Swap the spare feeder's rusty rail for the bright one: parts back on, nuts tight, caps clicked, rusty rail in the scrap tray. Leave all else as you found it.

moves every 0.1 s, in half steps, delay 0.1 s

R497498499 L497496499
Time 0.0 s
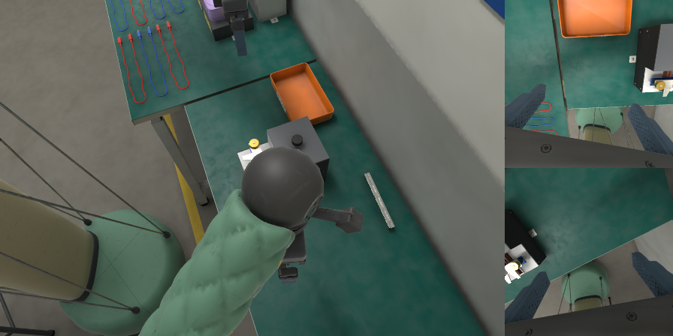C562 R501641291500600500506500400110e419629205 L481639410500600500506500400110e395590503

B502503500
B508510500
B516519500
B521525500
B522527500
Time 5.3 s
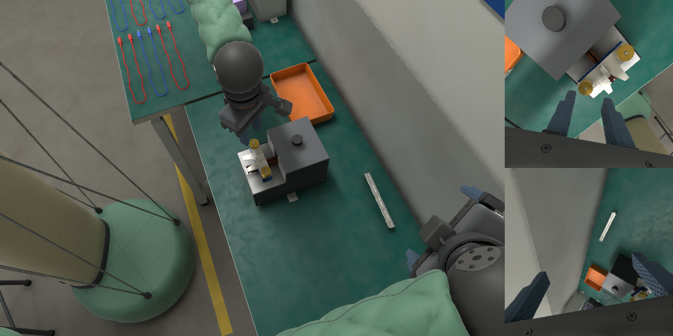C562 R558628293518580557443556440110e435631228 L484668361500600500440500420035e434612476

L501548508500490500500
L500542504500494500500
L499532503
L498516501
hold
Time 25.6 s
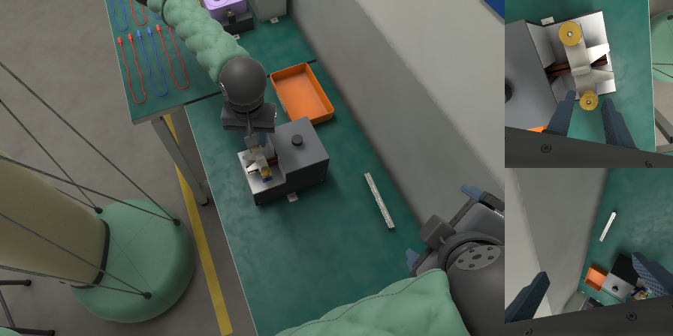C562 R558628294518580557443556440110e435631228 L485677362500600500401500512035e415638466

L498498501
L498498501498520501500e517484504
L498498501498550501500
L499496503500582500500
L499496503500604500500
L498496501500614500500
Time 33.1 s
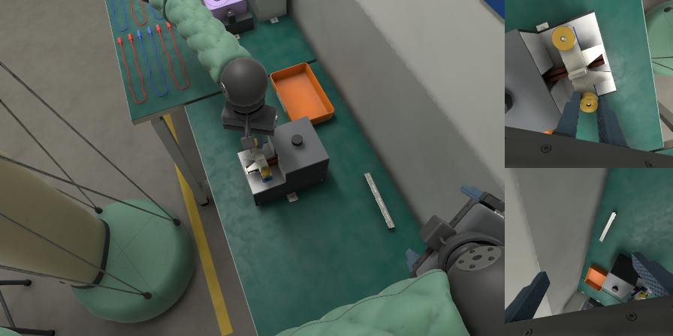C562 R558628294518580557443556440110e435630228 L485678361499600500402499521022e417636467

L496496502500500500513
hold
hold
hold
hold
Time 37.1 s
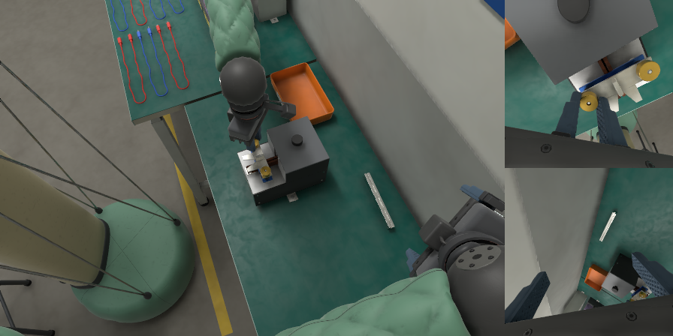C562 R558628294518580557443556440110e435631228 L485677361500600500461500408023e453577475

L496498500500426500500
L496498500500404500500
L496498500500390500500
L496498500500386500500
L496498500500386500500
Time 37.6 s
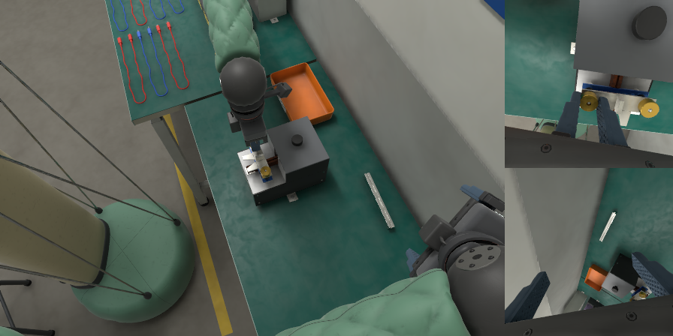C562 R558628294518580557443556440110e435631228 L485677361500600501535500406023e450584477

L496498500500386500500
L496498500499388498500
L496498500497386499500
L496498500498386501500
L497498499498386501500e480544493
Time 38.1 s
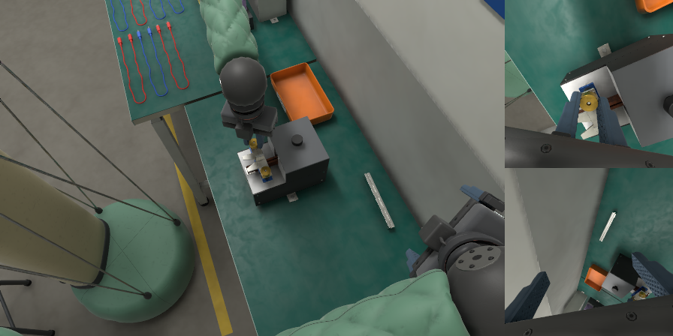C562 R558628294518580557443556440110e435631228 L485677361500600500598500479023e444595478

L497498499500386500500
L497498499500388500500
L497496499499384498500
L496496500499386498500
L496496500500386500500
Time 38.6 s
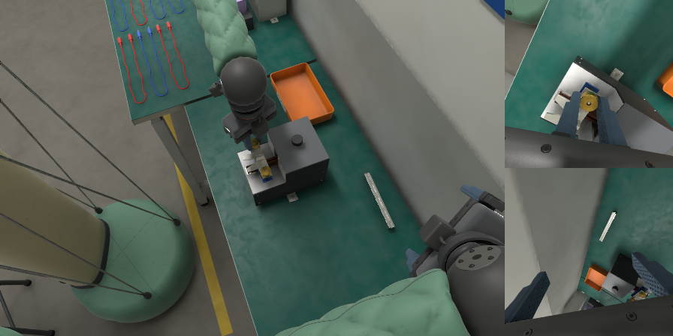C562 R558628294518580557443556440110e435631228 L485677361500600500570500571023e438606477

L497496499500388500500
L497496499500388500500
L497496499499386498500
L497494499499386498500
L497494499500384500500
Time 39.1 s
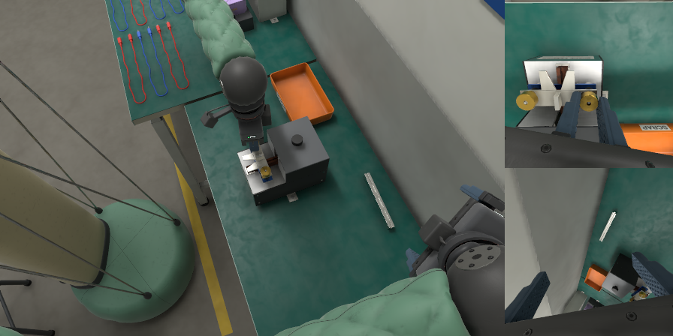C562 R558628294518580557443556440110e435631228 L485677361500600500479500598023e429619475

L496494500500386500500
L497494499500386500500e470550471
L496492500500398500500
L496492500498414501500
L497492499498440501500
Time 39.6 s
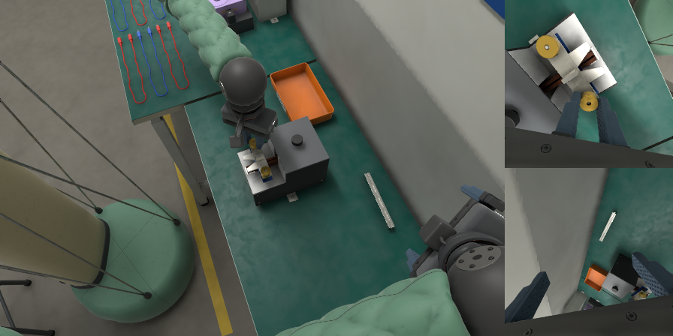C562 R558628294518580557443556440110e435631228 L485677361500600500408500538023e420632470

L496498502500472500500
hold
hold
L498496501
L498486501
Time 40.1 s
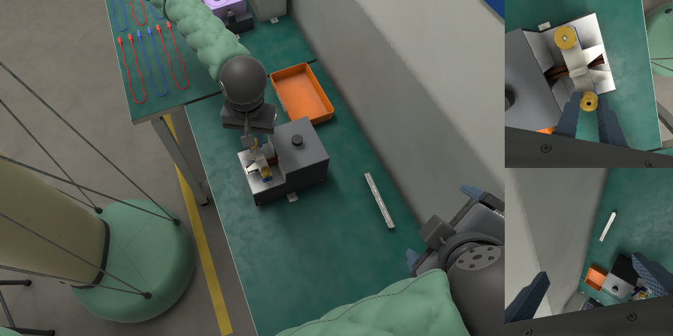C562 R558628294518580557443556440110e435631228 L485676361500600500402500520023e418636468

L496474502500502500500
L497470503500510500500
L499472509500524500500
L503476516500550500500
L506478524500574500500
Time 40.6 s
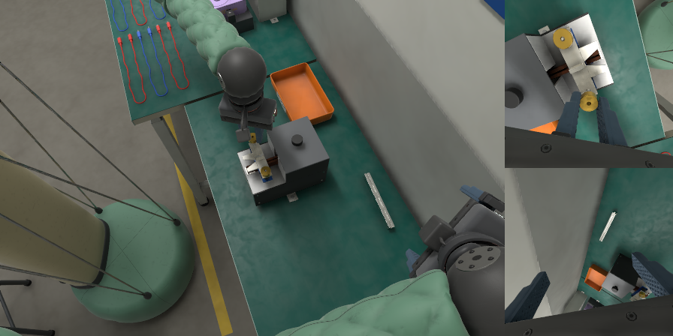C562 R558628294518580557443556440110e435631228 L485671362500600500405500532023e420633469

L507482527498592501500
L508484529498600501500
L508486529500606500500
L506490530500606500500
L506494530500606500500
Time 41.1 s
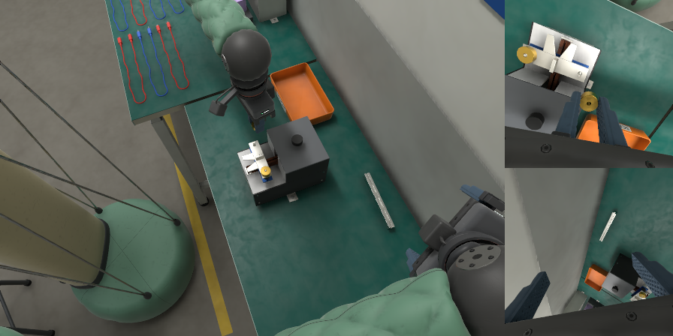C562 R558628294518580557443556440110e435631228 L487668369500600500462499592023e426619478

L509496531498606501500
L509496531498608501500
L507500532498608501500
L506502530499608498500
L508506529500604500500
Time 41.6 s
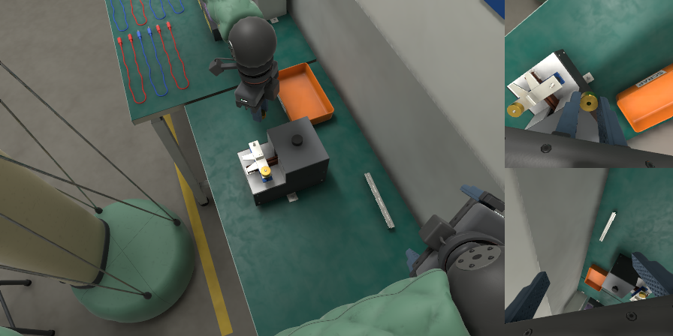C562 R558628294518580557443556440110e435631228 L490668376500600500553500585023e430606487

L507508527500606500500
L505512528500604500500
L506516530500606500500e512462512
L507520527500604500500
L509524527498602501500
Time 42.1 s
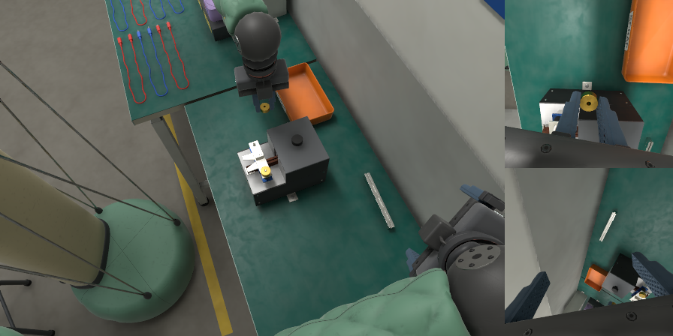C562 R558628294518580557443556440110e435631228 L492672383500600500600500507023e432595492

L507530527498602501500
L505538528500598500500
L506546525500594500500
L506560524500588500500
L504570520499578498500
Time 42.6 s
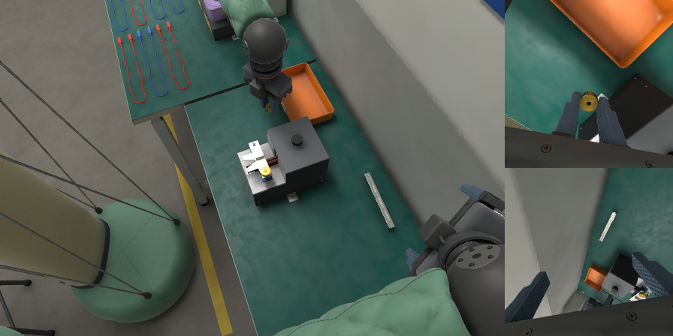C562 R558628294518580557443556440110e435631228 L495682390499600500569500427023e433590495

L503580516499560498500
L501586513500544500500
L499574507500524500500
L499558503e511524474
L497534499
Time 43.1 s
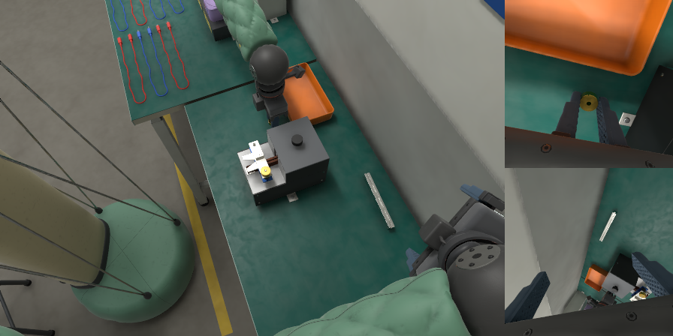C562 R558628294518580557443556440110e435631228 L496703394500600500534500406023e433594491

L497520499
hold
hold
hold
L498500501
L498498501
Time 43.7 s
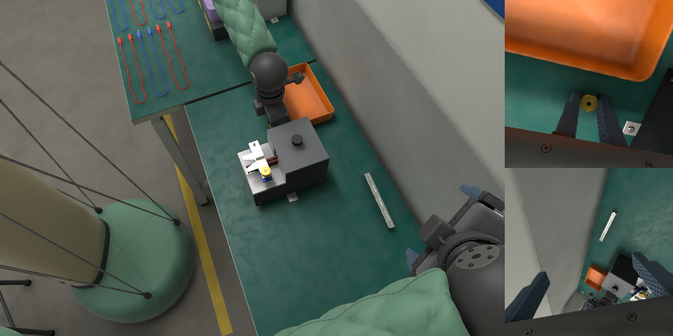C562 R558628294518580557443556440110e435631228 L495707393500600500534500406023e434596490

hold
hold
hold
L498498501500500500512
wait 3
L498494501
L498486501
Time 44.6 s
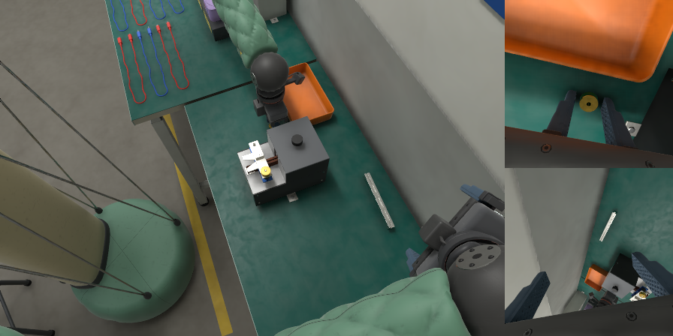C562 R558628294518580557443556440110e435631228 L496707393500600500534500406035e434596490

L498472501
L497450499
L497428497500502500500
L497408488500508500500
L497394477500514500500
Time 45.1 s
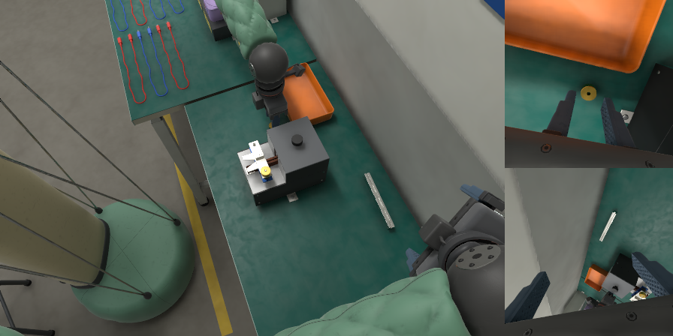C562 R558628294518580557443556440110e435631228 L495698393500600500534500406035e434592492

L496392460500524500500
L494400446500534500500
L493416427500544500500
L493430416500550500500
L491452408501554502500
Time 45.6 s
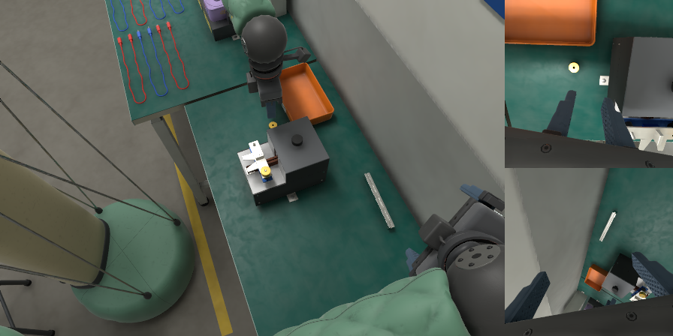C562 R558628294518580557443556440110e435631228 L495673382500600500510500400035e440581491

L491466402500560500500
L489484398500562500500
L490496400500562500500
L490512409500556500500e550504413
L490522415500552500500
